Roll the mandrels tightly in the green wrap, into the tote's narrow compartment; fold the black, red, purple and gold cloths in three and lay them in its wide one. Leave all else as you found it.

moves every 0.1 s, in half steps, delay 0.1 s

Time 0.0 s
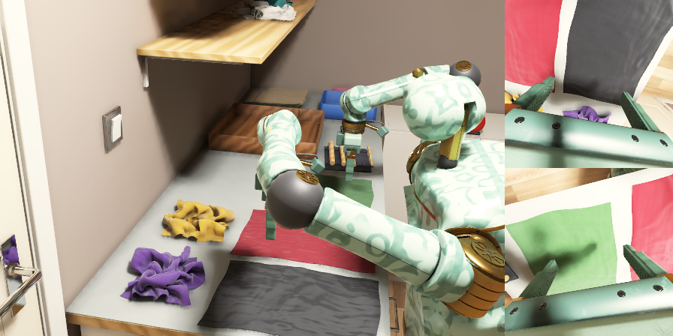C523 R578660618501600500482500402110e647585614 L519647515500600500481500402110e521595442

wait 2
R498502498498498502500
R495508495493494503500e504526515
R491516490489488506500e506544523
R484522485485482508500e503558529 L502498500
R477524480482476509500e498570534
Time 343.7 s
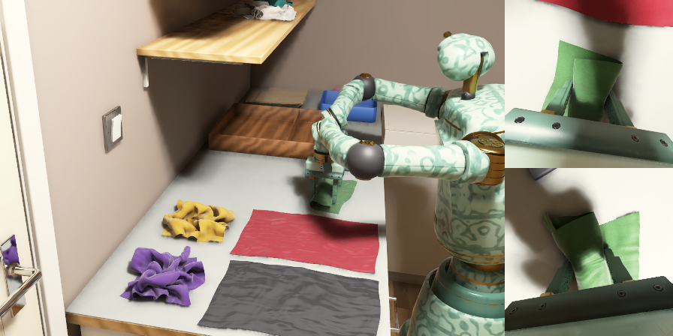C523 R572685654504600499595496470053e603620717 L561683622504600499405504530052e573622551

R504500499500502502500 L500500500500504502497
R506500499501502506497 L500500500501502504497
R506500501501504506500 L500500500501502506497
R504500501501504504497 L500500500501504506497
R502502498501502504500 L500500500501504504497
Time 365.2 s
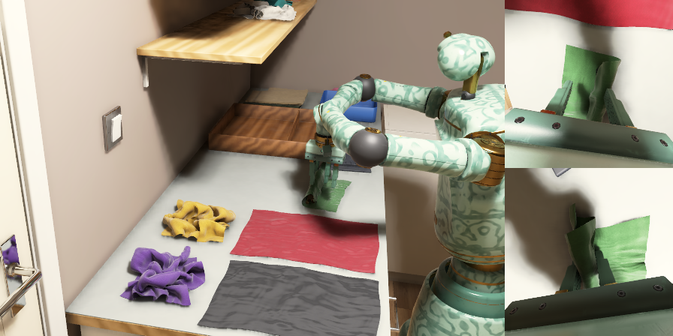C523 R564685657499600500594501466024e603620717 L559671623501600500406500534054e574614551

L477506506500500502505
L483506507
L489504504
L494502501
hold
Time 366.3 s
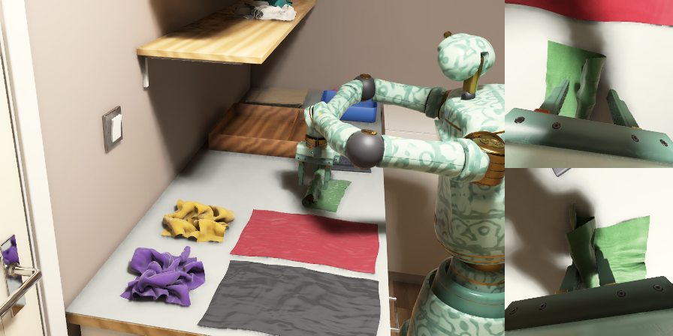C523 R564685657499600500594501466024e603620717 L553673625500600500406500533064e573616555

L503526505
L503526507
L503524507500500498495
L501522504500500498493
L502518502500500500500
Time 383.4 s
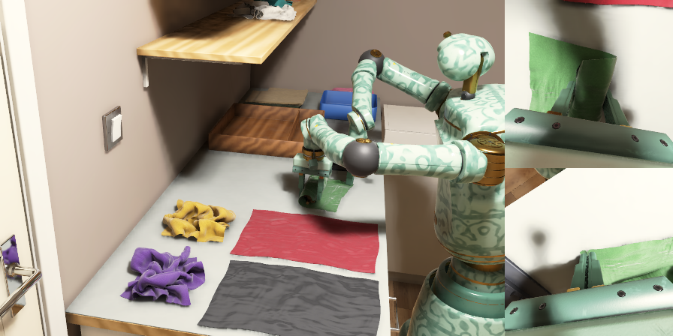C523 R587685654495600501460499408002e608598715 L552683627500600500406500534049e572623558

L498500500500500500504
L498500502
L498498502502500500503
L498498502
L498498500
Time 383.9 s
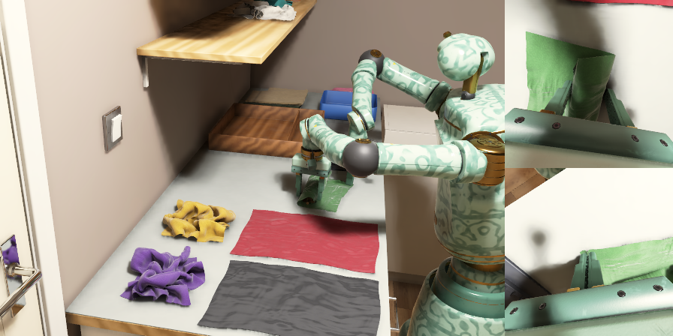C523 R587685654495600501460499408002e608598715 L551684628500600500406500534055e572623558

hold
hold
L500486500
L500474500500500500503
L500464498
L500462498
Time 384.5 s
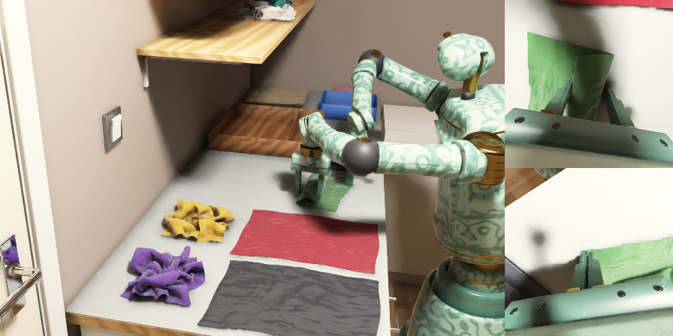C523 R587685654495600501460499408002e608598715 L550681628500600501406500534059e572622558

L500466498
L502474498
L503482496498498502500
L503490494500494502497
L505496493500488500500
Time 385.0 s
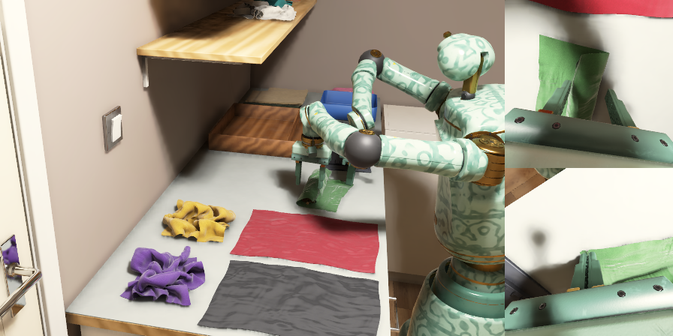C523 R587685654495600501460499408002e608598715 L550673627500600500406500534058e572617558

L508496491500482500500
L512494490500478502500
L514494488502474502497
L514496488502470502500
L514496486500466500500
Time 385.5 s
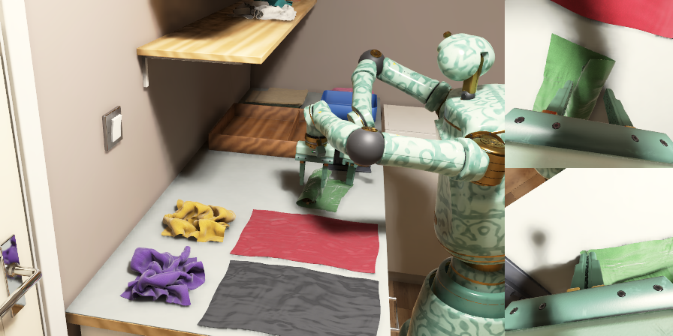C523 R587685654495600501460499408002e608598715 L553672625499600500401499517052e573614554

L516496486500464500500
L518496487502464502497
L518498487502466502500
L516498486500466500500
L516498488500466500500
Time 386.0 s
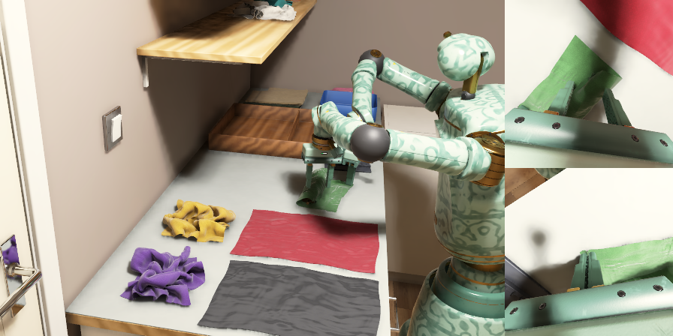C523 R587685654495600501460499408002e608598715 L557672621497600501401497485049e574610550

L516498488500466500497
L514500488502468500500
L514502488502468500500
L516506488502466500500
L516506488502464500497
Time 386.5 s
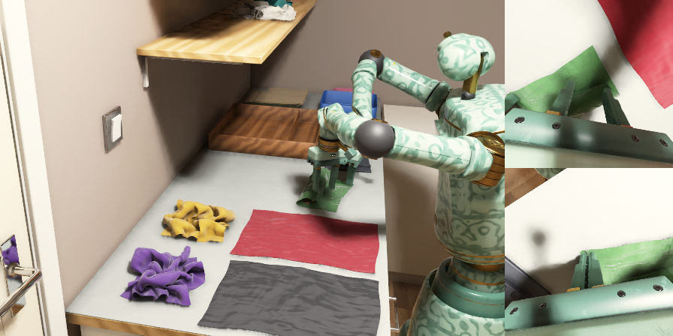C523 R587685654495600501460499408002e608598715 L560672618496600500411497455046e576606547

L516510488502462500500
L516512488500462500500
L516512490502462500500
L516512490502464500497
L516514490502466500500
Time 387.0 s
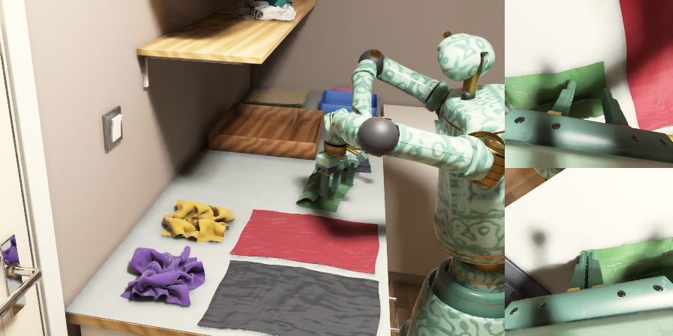C523 R587685654495600501460499408002e608598715 L564675615496600500432497427043e577604545

L516514490502466500500
L511512492502470500500
L511510492500474500500
L509510493500480500500
L507508495500486500497
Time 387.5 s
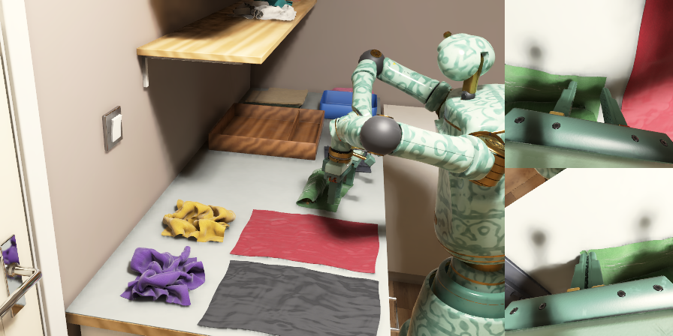C523 R587685654495600501460499408002e608598715 L568679613495600500456498410040e578603543

L504502499502492500500
hold
L502498500
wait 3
L500504500500498500500
L500506500
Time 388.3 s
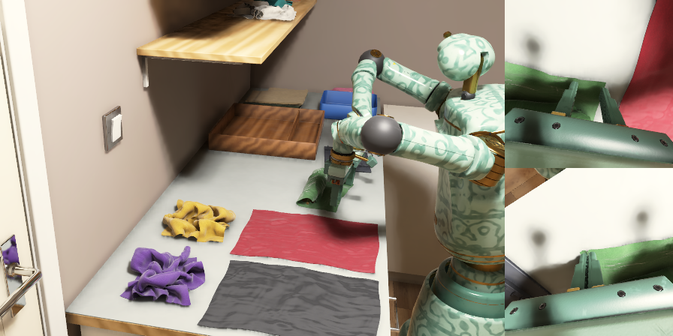C523 R587685654495600501460499408002e608598715 L568680612495600501462499407037e578603543

L502510500500498500500
L502512500500498500500
L502512500500496500500
L500510500
L500508500500498500500
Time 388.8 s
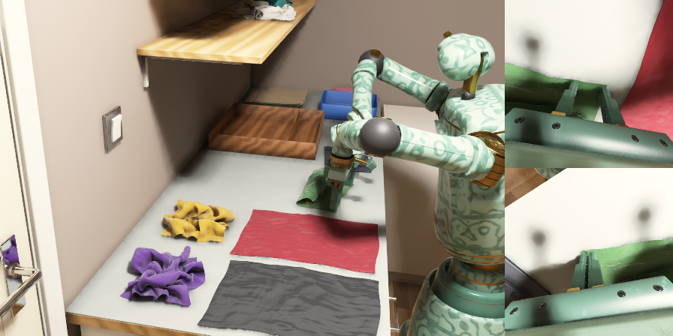C523 R587685654495600501460499408002e608598715 L568683612495600501465499406037e577604543

L500506500500498500500
hold
L502500500
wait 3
L500502500
L500504500
L502506500
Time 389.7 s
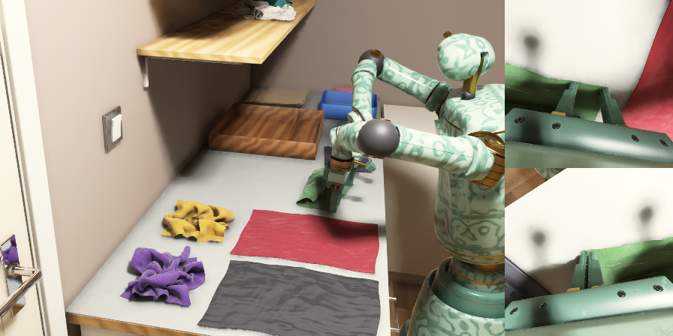C523 R587685654495600501460499408002e608598715 L568684613495600501466499406037e577605544

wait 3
L500504500
L502504500500500500496
hold
L502504500500500500495
L502504502
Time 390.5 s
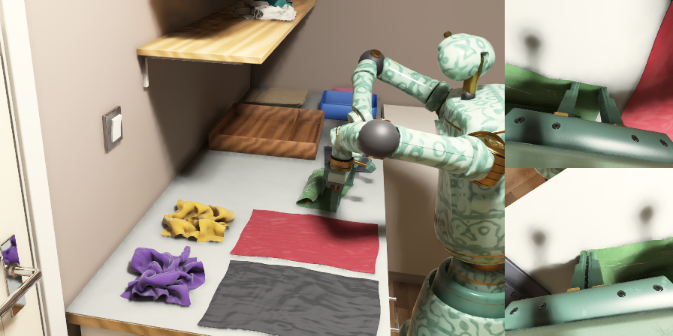C523 R587685654495600501460499408002e607598715 L568684613495600501466500406033e577605543

L502504502498500500495
L501504504
L501506504500500500495
hold
L502504502500500500496
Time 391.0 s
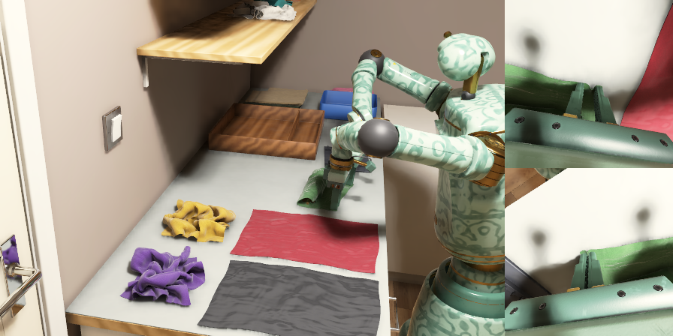C523 R588685654495600501460499408002e607598715 L569684613496600501466499406018e577605544

R500500500 L503504505
L503504505500498500495
hold
L502504502500500500497
L501504504
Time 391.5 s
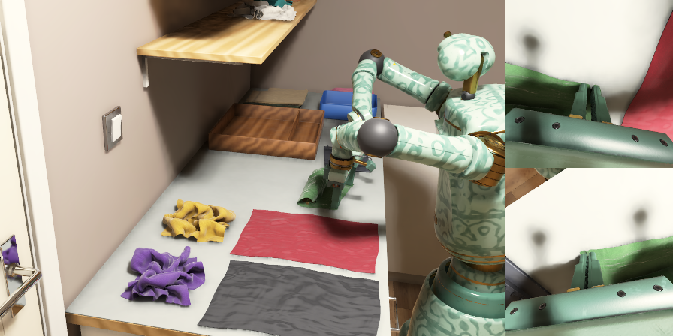C523 R587685654495600501460499408002e607598715 L569684614496600501466499406009e577605545

L503506505500500500497
L503504505
L503504505
hold
hold
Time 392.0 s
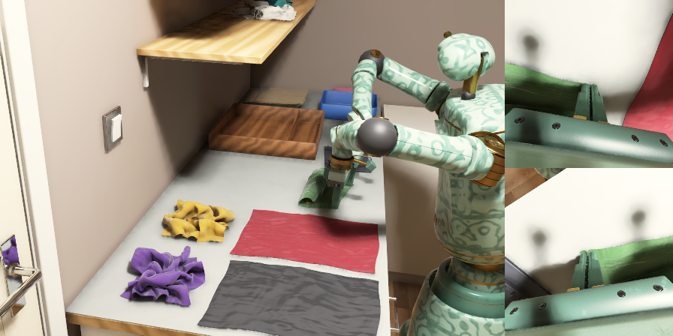C523 R587685654495600501460499408002e607598715 L569684615496600500466499406001e576605546

L502504502500500500504
hold
hold
hold
hold
R500494500498502498500 L501500504500500498500
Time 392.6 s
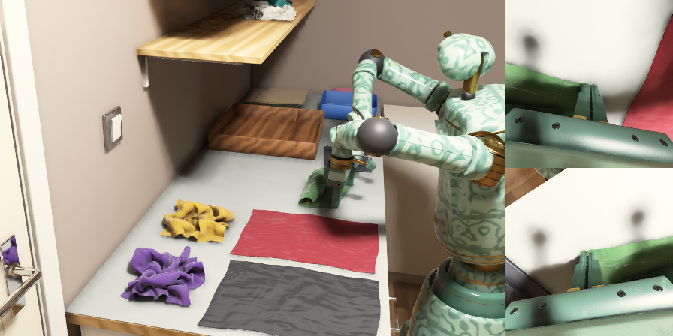C523 R587685654495600501460499408002e607598715 L569684615496600500466499406002e576605546

R500488500497502493500 L501494504501500496500
R500482502497500491500 L500488502499500494500
R498478502497500491500 L498480500499500492500
R493472503496500489500 L493474503498500489500
R489466504496500487500 L489470504496500489500
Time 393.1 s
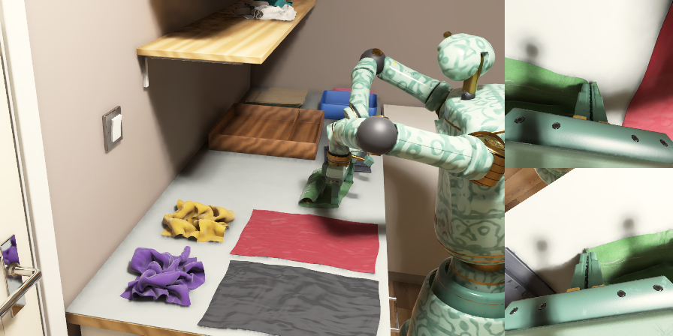C523 R587681654501600499459500409002e608597716 L569681615501600500466500406002e576604547

R482462509496500487500 L485468506496500489500
R476462510496500489500 L481470507496500489500
R469468513496500489500 L476474510494500487500
R465474515496500487500 L472480512494500487500
R463482516494500487500 L467486513494500487500
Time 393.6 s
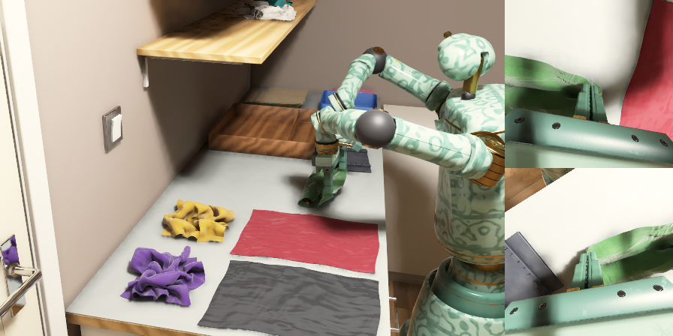C523 R580672657512599495459500409002e610596718 L563674618513599495466500406002e576602551

R461486516494500487500 L466490511494500489500
R463496516496500487500 L470496511494500489500
R467504513496500487500 L472502510496500489500
R472510512496500489500 L476506508496500489500
R474510510496500489500 L478506509496500489500
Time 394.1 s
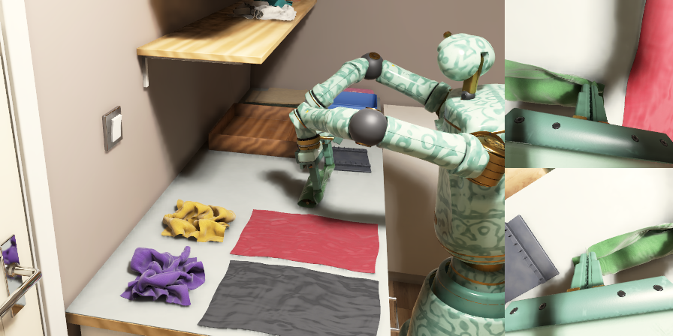C523 R570671661525596490459501409002e607601716 L555673621524597491466500406002e575604561

R478512511496500489500 L480506509496498489500
R478514509498500489500e488528488 L483506507495500491500
R483514507497500491500e487534492 L489508504495500491500e498526526
R489512504497500493500e489530494 L493506503497500493500e497526520
R496508501 Le497516508
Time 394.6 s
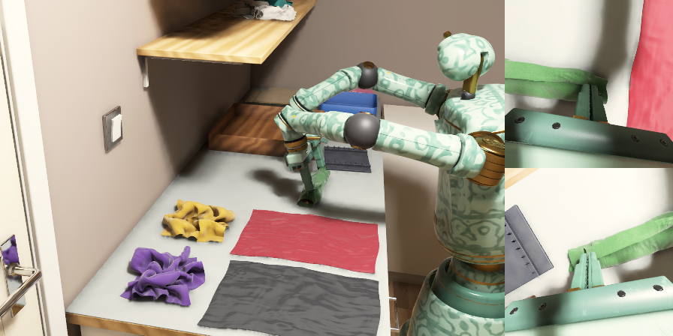C523 R564674663534593486459501409002e603608713 L551675623534593487466499406002e574610571

R498502500 L500500500
L500498500500500500500
L500498500
L502500500
hold
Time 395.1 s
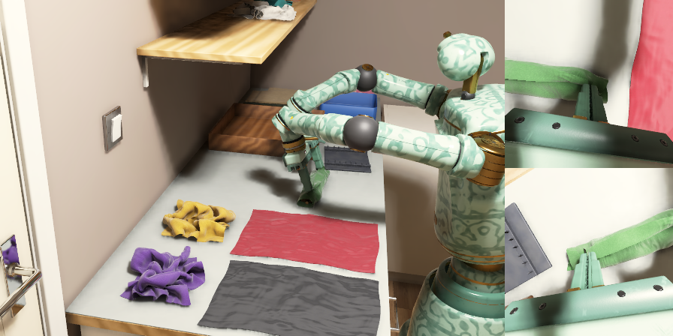C523 R564675663534593486459501409002e602610712 L550675623534593487466499406002e573612572

hold
hold
R498500502 L498498502
R493500503e496510497 L493498503
R491500505e496516499 L491500503500500502500e497514508
R491500505e496516499 L489500502e497518504
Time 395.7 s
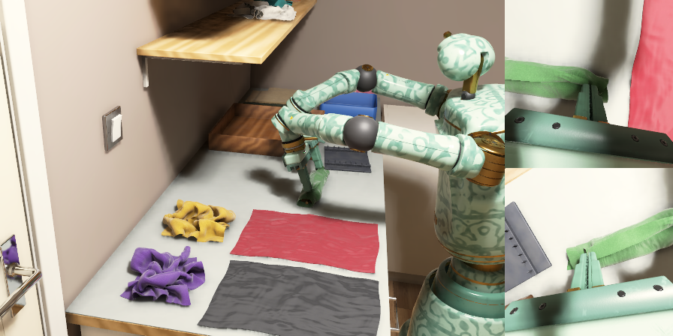C523 R563675664534593486459501409002e602611712 L550675623534593487466499406002e573612573

R491502505 L489500502500500502500e499516506
R491500505 L491498503e499514508
R493500503 L491498503500500502500
R493500503 L491500503
R491500505 L491500503500500502500
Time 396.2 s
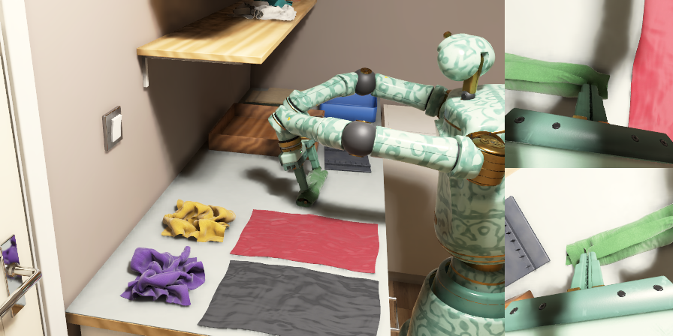C523 R561676665534593486459501409002e601614711 L547675624533593487466499406002e573616574

R491500505502500502500 L491500505
R491500503 L491498505e503512509
R491500503e497512495 L491498503502500502500e497514506
hold
hold
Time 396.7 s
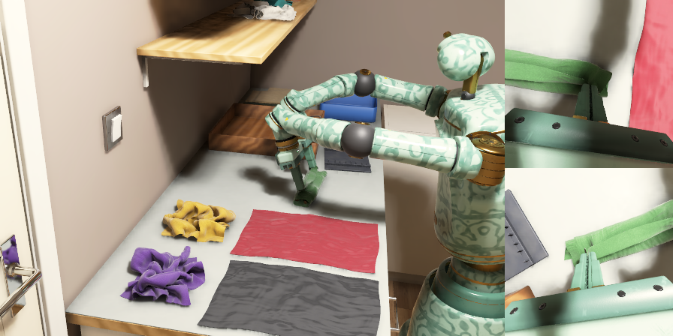C523 R558676666533593486459501409002e601615710 L544675625532594487466499406002e573618577

hold
hold
hold
hold
hold
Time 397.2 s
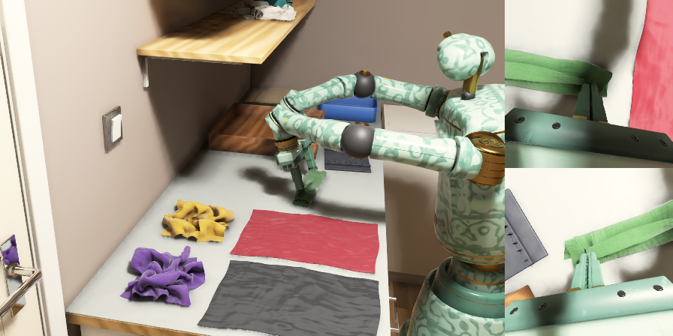C523 R558676666533593487459501409002e600615710 L544675625532594487466499406002e573619576

R509490497500500502500 L507490497500500502500
R515478494501500504500 L513482494501500504500
R522470491503498507500 L520476491503500507500
R528472488503498509500 L526476490503502507500
R533474487504500511500 L528480490505502509500
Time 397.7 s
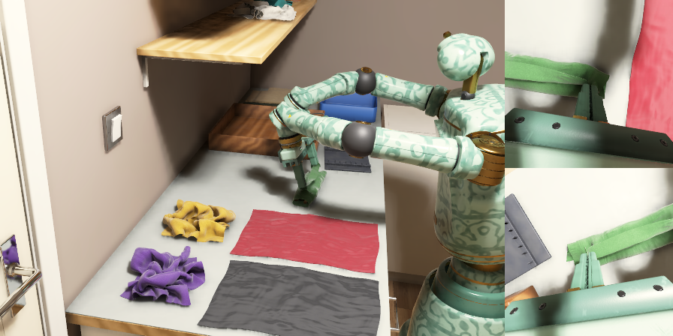C523 R560672665531594488460501408002e602612713 L546672624529595488466498406002e573616572

R536476488506500513500 L530482489504500511500
R539480484506500513500 L534484487506500511500
R543486483506500515500 L539490486506500513500
R548496481506500515500 L541498484506500513500
R550508480506500515500 L543506485506500513500
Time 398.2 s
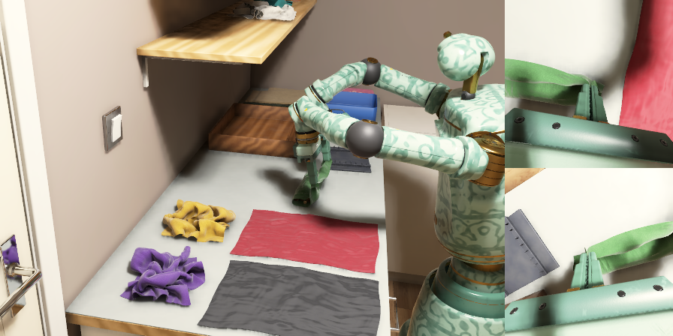C523 R570667661519598493460501408002e607605719 L554668621518598492466499406002e573611558

R550518480506500515500 L543514485506500513500
R546524481506500515500 L541520484506500515500
R539530484506500513500 L534526487506500513500
R533534487504500511500 L528530488504500511500
R526538490504500511500 L522534491504500511500
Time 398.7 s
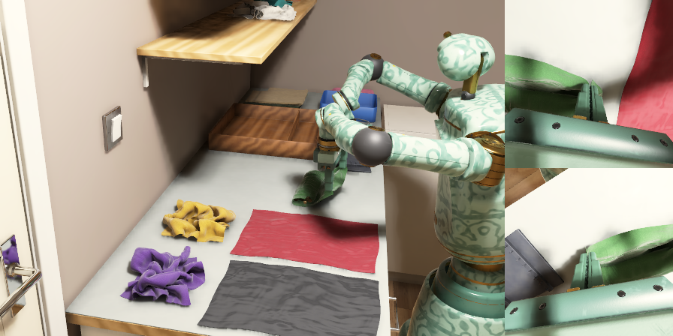C523 R582672656505600498460500408002e609603721 L564673617505600498466500406002e575612546

R519538493502500511500 L517532495505500509500
R513536494503500509500 L513530496503500507500
R509532495503500507500 L509528495503500507500
R507526497 L507522497
R504520499502500502500 L504516499501500504500
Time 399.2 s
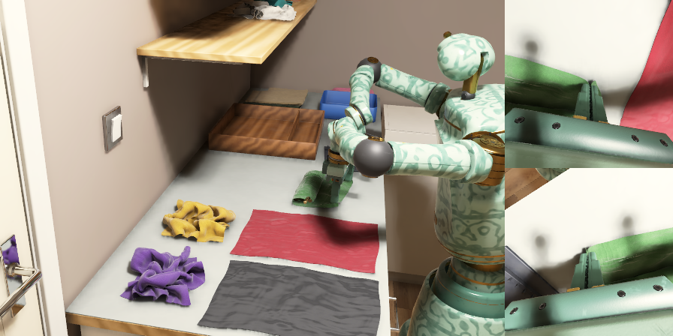C523 R587682654497600502460500408002e607606720 L568681615497600501466500406002e575617542

R502510500 L502508500
R502502500500500502500 L502504500
hold
hold
hold
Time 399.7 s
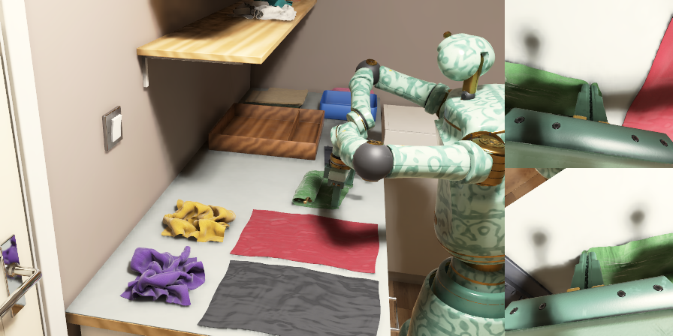C523 R587685654495600502460500408002e606607719 L569684615495600502466500406002e575618542

R502500500500500500510 L501498496500500500510
R502500502500500500521 L501498494500500500521
L499498494
R502498502500500500511 L499498494500500500511
L499498494
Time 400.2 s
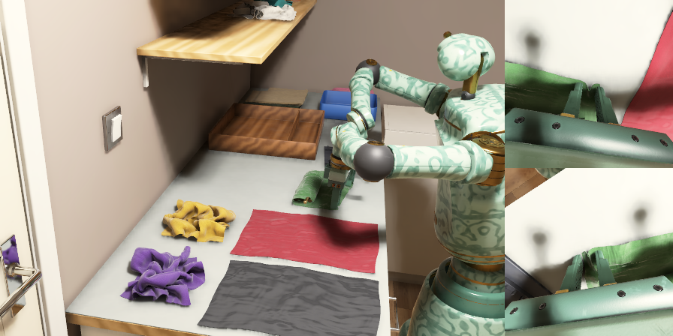C523 R587685654495600502460500408023e607607719 L569684614495600502466500406023e575618541

R500496500 L501496494500500500503
R498490498 L499488494
R499482496500500500504 L497480495500500500503
R499478494 L497476495
R499480492 L494474497
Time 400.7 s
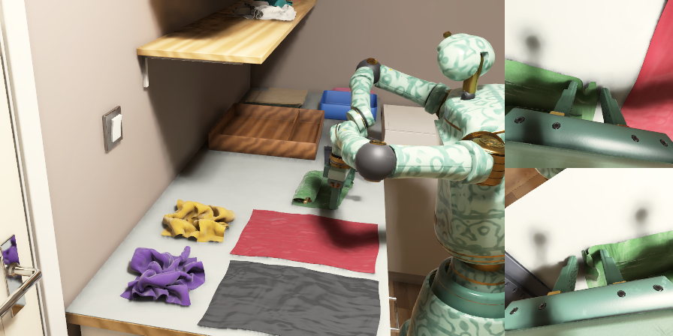C523 R587683654495600502460500408038e607606719 L568682613495600502466500406040e576617539

R497488491 L494478497500502500500
R497494491 L492484499500506500504
R497498491 L490488498498512500500
R497500491 L490488498498516498500
R498500489 L488488500498520498500
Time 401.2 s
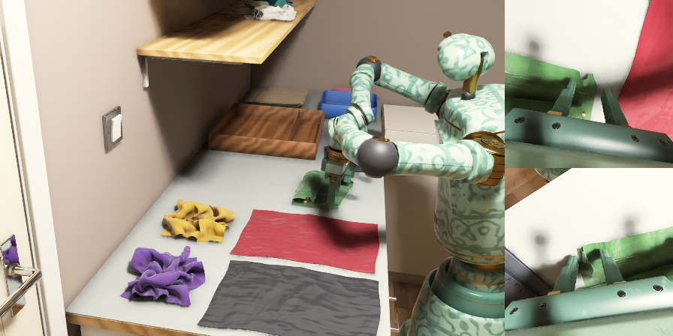C523 R586680652495600502460500408038e606604717 L566677612495600502462500408044e576614539

R498500489500498500500 L488490500498524498504
R498498489 L486490500498528500500
R500498490 L486490500498530500500
R498498489 L486490500498532498500
R498500489500498500500 L486492502498534498504
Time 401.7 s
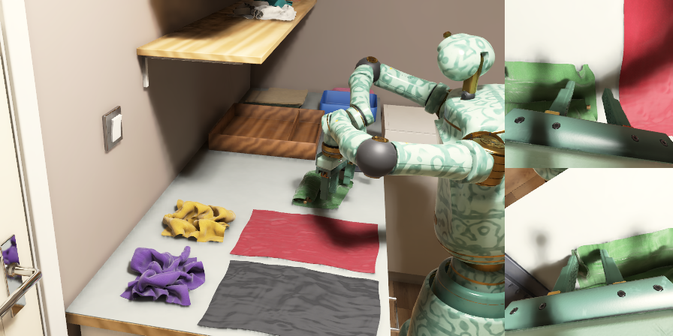C523 R585681649495600502461500408038e605604715 L562674612497600501441499419048e576615539

R498500488 L486494502498534498500
R500500488 L486494502498534498500
R498498488498498500500 L486494502498536500500
R498498488 L486494502500536500504e497518506
R498498489 L486496502500532500500
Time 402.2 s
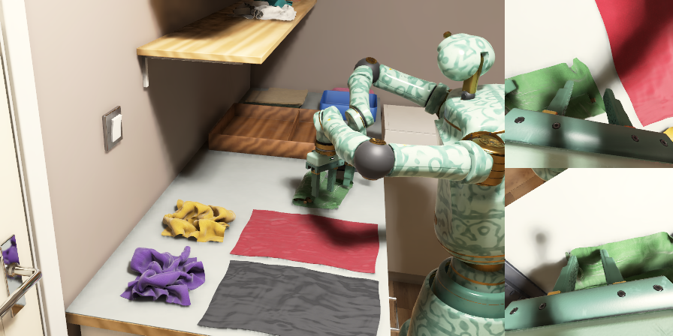C523 R584681646495600501462500408038e604604712 L558672612500600500419500442052e575617541

R498500488 L488498500500530500503
R496500487500498502500 L488500502498530500500
R496500485 L487500504498530500500
R496500485 L487498506500532500500
R497500483 L489498506502534500504
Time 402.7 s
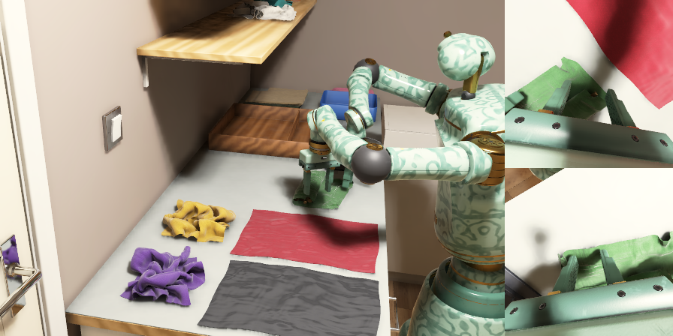C523 R583681643495600501463499407038e602605709 L555672613500600499406500465059e574621543

R495500483 L489500504500534500500
R495500483500498500500 L487498506500534502500
R495500483 L487498508500534502500
R495500483 L489500506500534500505
R495500483 L491500507500532500500
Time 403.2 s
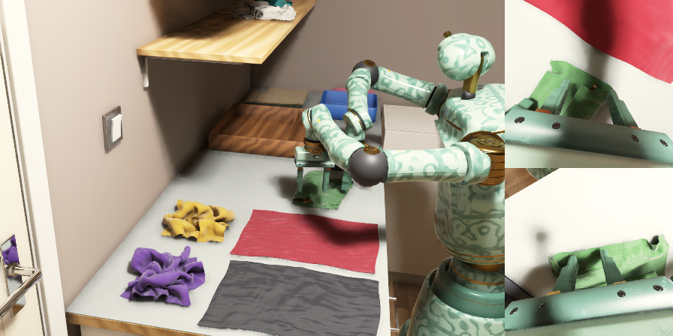C523 R582681638495600501464499407038e601605705 L551672615500600499400500499063e574624546

R495500483 L491498507500530500500
R496500485 L491498507500528500500
R496500489 L493498505500524500504
R497500491 L495500503500518502500
R499500492 L497498504502514502500
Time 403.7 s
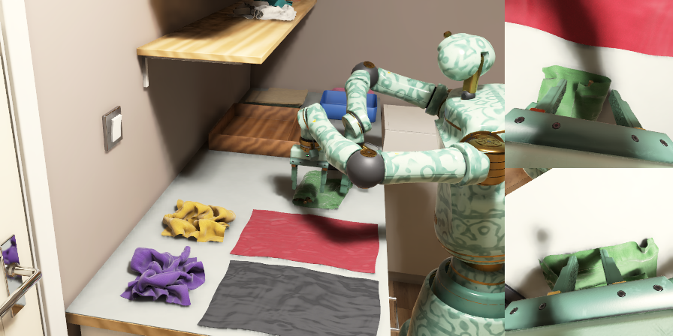C523 R580681635495600501464499407038e599606701 L548672616500600499403501525072e573626549

hold
R500500498 L500498500500502500500
L500500500
hold
hold
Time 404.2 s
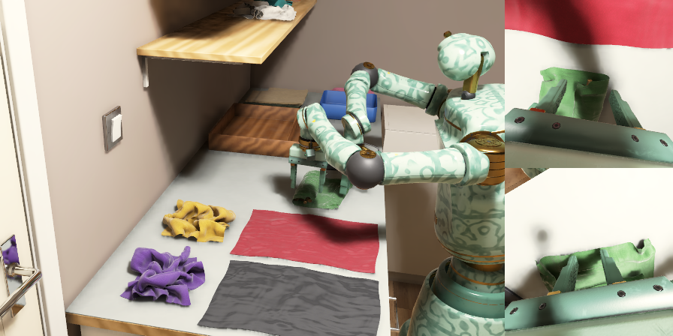C523 R580682633495600501464499407038e599606700 L547672617500600500405500533072e573627549

R502502500500498500500e498510502
R500508502500498498500
R500512502
R498512500500500498497
R500512500500500498497
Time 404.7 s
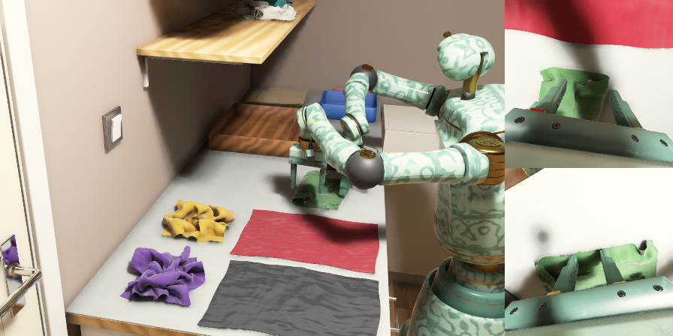C523 R579683634496600501465500406038e599608700 L547672617500600500405500533072e573627549

R500510500
hold
hold
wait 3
R502500500
R502502500
